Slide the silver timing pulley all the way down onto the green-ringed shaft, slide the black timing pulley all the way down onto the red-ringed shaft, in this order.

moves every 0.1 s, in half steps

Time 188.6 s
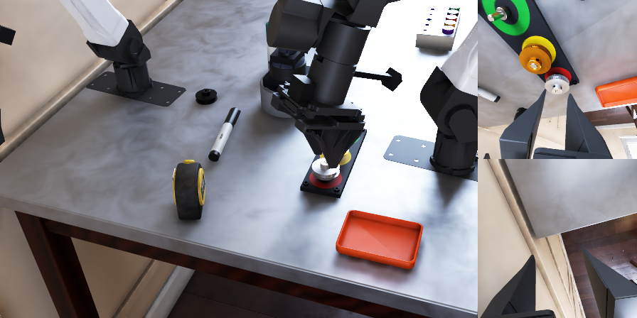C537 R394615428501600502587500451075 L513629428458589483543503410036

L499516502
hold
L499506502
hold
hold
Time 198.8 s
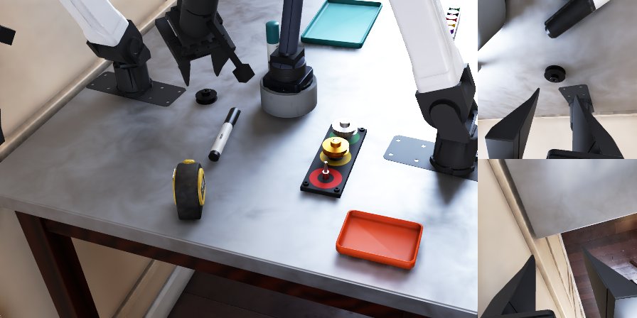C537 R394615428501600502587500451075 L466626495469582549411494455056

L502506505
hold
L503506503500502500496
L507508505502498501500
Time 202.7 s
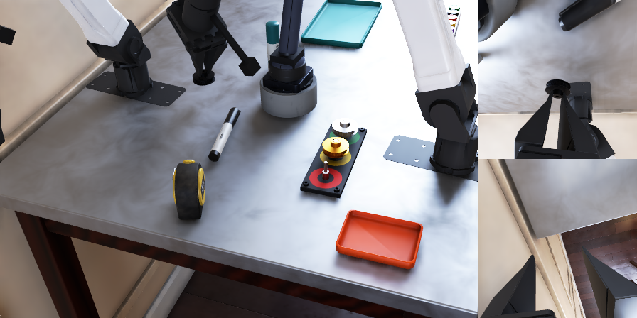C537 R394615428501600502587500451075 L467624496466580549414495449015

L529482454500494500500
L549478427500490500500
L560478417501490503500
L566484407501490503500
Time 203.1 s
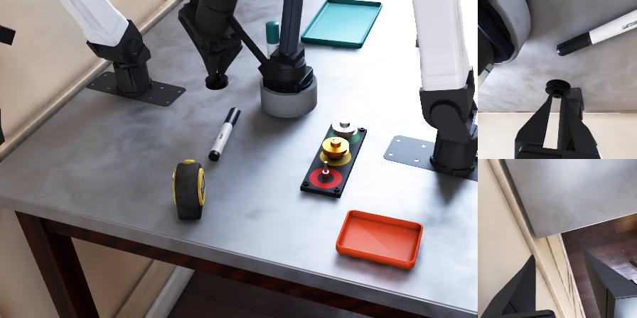C537 R394615428501600502587500452075 L475621485463580547417495444015

L568490403500490500500
L569494401498488499500
L571496400498488499500
L574500399500490500500
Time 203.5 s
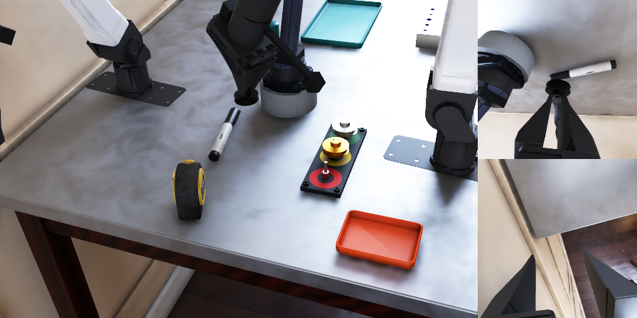C537 R394615428501600502587500452075 L486620468460581544422495438015

L572502398500490500500
L572504398497490501500
L570506399497490501500
L570514397497490501500
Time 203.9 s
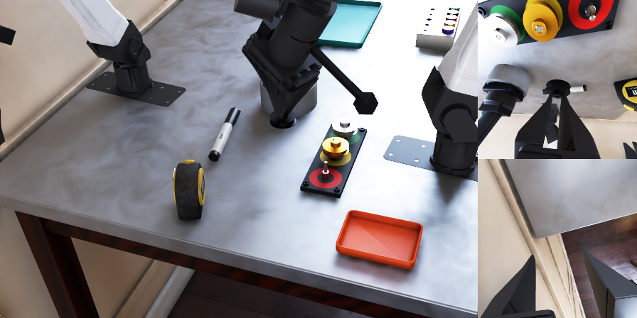C537 R394615428501600502587500451075 L501620446456581539428493431015

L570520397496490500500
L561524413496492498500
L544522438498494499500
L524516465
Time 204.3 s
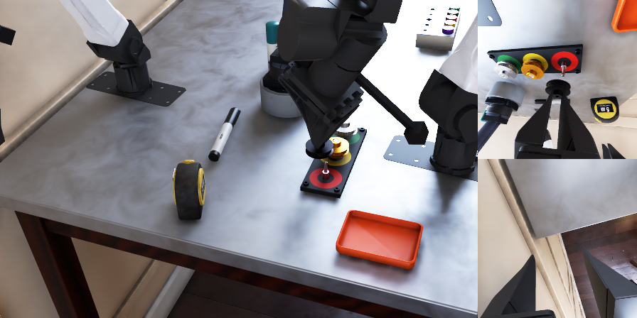C537 R394615428501600502587500451075 L512624429454582534432492427015

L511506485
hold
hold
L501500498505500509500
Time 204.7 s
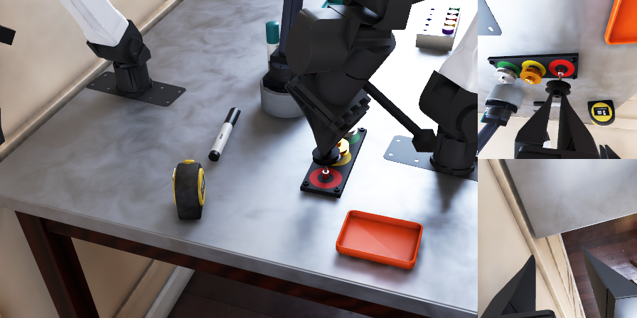C537 R394615428501600502587500451075 L513625427454582533433492426015

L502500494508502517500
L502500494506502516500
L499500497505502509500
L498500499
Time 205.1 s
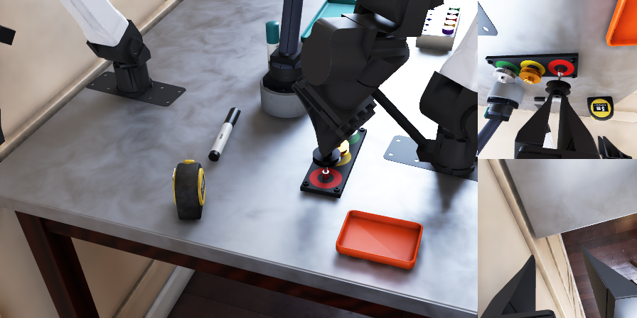C537 R394615428501600502587500452075 L514625426448577537433490426015

hold
hold
L499504502
L500506500
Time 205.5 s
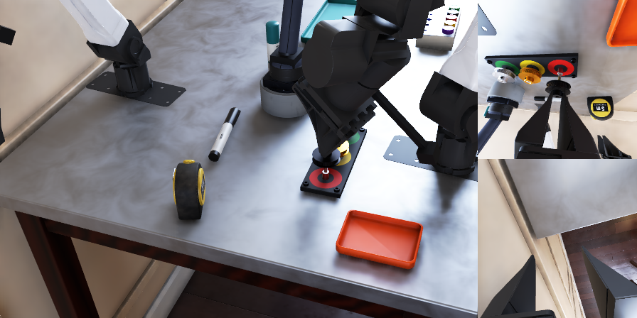C537 R394615428501600502587500451075 L514625426447577537433490426015

L500508500
L500508500
L506514501502500496500
L513518501501500492500
L513518501
L513518501
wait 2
L510516502501500494500
L507512505
L503510503502500496500
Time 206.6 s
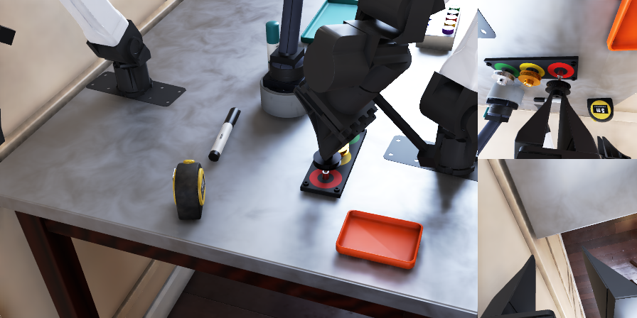C537 R394615428501600502587500451075 L514626426448577537433490426015

L501510503
L501508503501502498500
L501506503
L508510501499500497500
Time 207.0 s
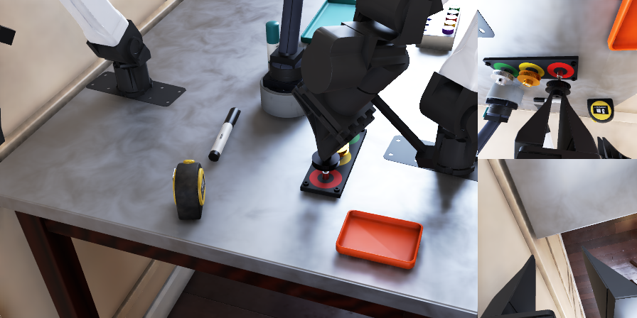C537 R394615428501600502587500451075 L514627426448577538433491426015

L515514500501498494500
L515514500
hold
hold
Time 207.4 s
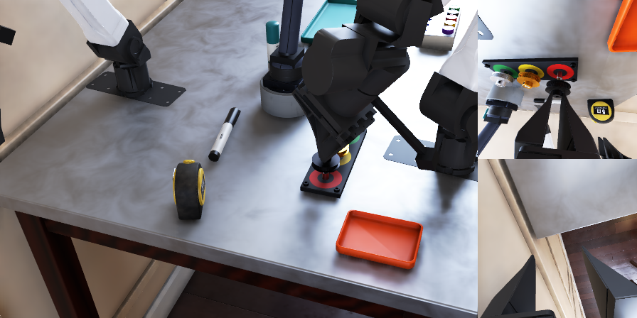C537 R394615428501600502587500451075 L514627426447576537433490426015

hold
L521516502499498487500
L527522503499498482500
L532530503497496481500
L536538502498496480500
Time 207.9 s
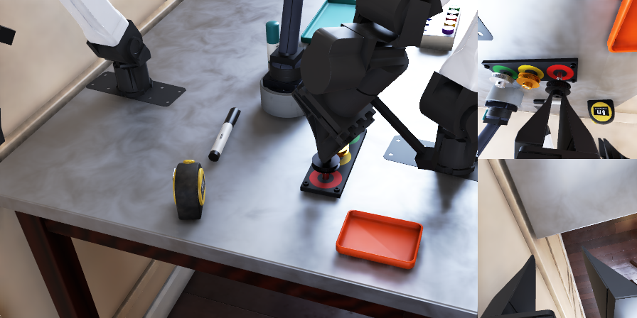C537 R394615428501600502587500451075 L514628427448577537433490427015

L540546502501496478500
L542554503502496475500
L547556503501496472500
L551550502501494472500
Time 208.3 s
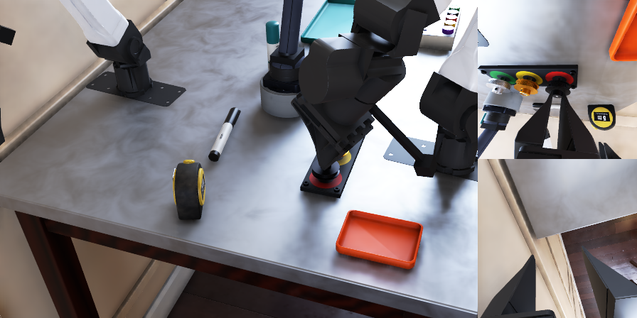C537 R394615428501600502587500451075 L514631427449578537433491426015

L550540504
hold
hold
L526520500499498487519
L504502500499500497500
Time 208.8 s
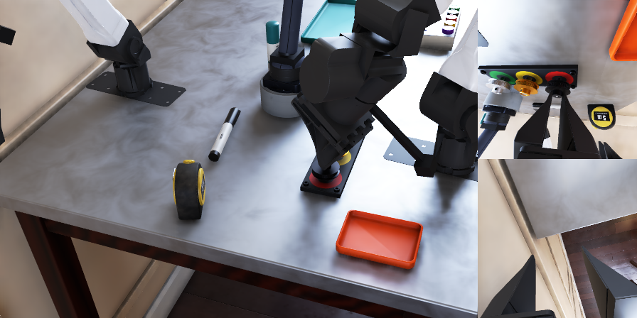C537 R394615428501600502587500451075 L514631427449577537433491427016

L503500499501498498500
L504496500501498498500
L504476502
L503450499
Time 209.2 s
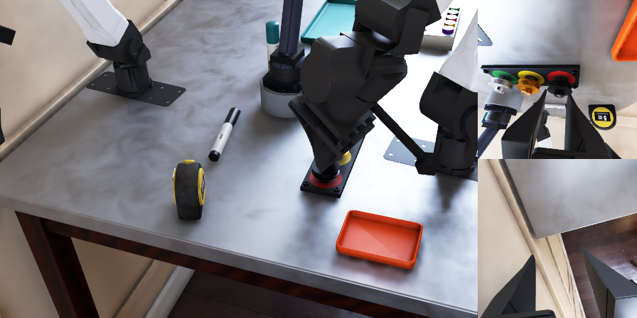C537 R394615428501600502587500451075 L514629427449578537433491426034

L507424490
L518416484
L524424480
L525440482498500499500
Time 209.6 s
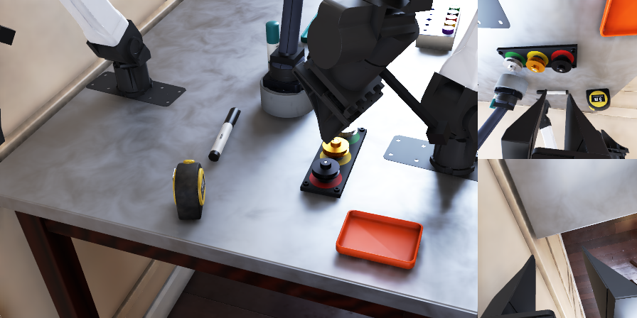C537 R394615428501600502587500451075 L516615424449578537433491426034

L516464489
hold
L501494498
hold
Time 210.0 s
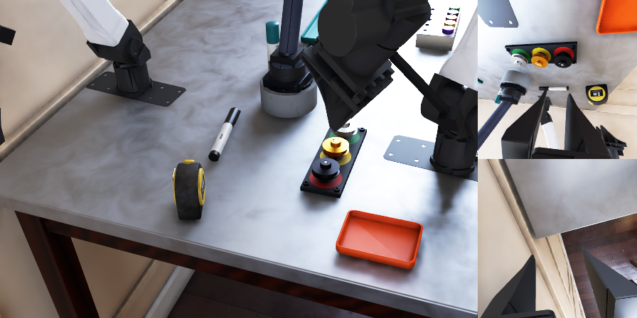C537 R394615428501600502587500451075 L518611423449578536433491426034

hold
hold
hold
hold
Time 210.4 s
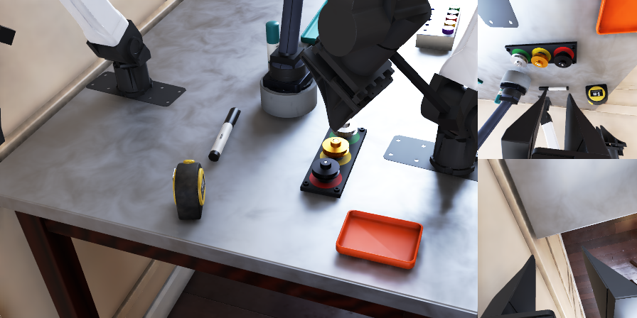C537 R394615428501600502587500451075 L519611422449578536433491426034

hold
hold
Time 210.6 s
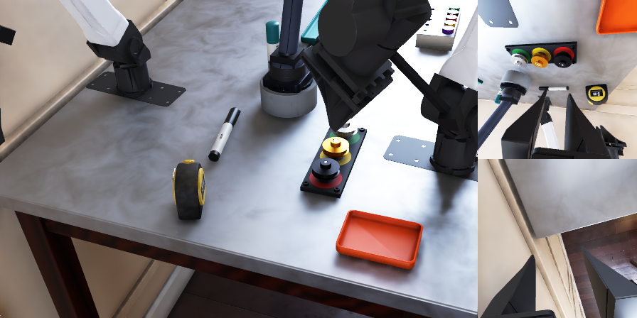C537 R394615428501600502587500451075 L519611422449578536433491426034

hold
hold
hold
hold
hold
hold
hold
hold
hold
hold
hold
hold
hold
hold
hold
hold
hold
hold
hold
hold
hold
hold
hold
hold
hold
hold
hold
hold
hold
L500496500
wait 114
done
